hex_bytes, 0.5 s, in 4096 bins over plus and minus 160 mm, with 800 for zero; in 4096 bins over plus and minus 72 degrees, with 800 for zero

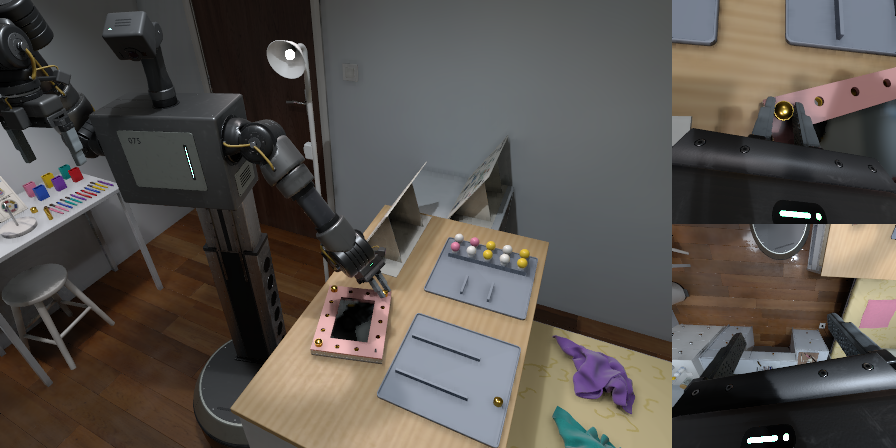R -586 358 769, 0 100 0, 98 0 -21, 110. L 100 1053 1048, 50 77 -40, -62 0 -79, 24. Base. Camera 1100, -4 59 81, 100 6 0

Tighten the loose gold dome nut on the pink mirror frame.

8008008008008008000007FD7FE7FE7677FD8B6A55800800800
